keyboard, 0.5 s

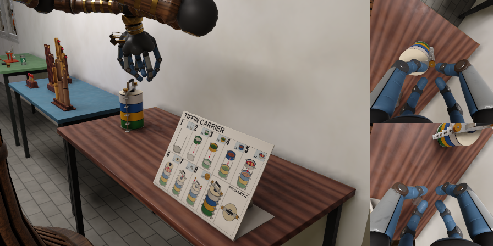R -153 278 1345, 15 96 24, 89 -24 39, 34, tips 0 -27 179, 27 0 179, 0 26 178, -26 1 178. L -244 306 1628, 0 100 0, -42 0 91, 35, tips 0 27 179, 27 0 179, 0 -27 179, -27 0 179. Base. Camera 581, 0 34 94, 100 0 0

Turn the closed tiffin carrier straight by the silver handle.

R> d5 r1 s8 x1 L> x1
